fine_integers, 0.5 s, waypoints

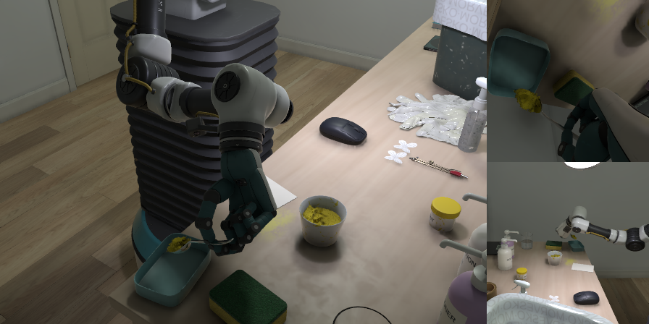R 511 -624 108, 12 -96 -24, 47 27 -84, 0, tips 18 38 106, 19 50 107, 6 45 63, -10 43 56, -22 42 51. Camera 795 -957 546, -47 68 -57, 82 57 0
51101,-62425,10834,4380,21658,-16366,0,1836,3793,10577,1943,4983,10722,630,4537,6253,-993,4286,5608,-2198,4205,5075

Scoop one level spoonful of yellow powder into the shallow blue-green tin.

47829,-62503,11431,7717,17903,-13810,30,2056,4960,9892,2146,4256,10315,623,4451,6297,-1004,4308,5605,-2130,4113,5125
